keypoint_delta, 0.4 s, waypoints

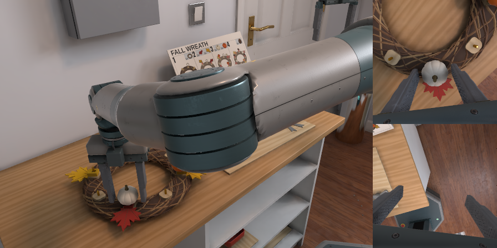R 552 295 1198, 1 100 0, 97 -1 26, 128. L -168 508 563, 0 100 0, 100 0 -2, 66. Base. Camera 576, -2 49 87, 100 5 0

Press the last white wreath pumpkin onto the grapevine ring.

R500500500 L520447530499501500499501501 B500500500
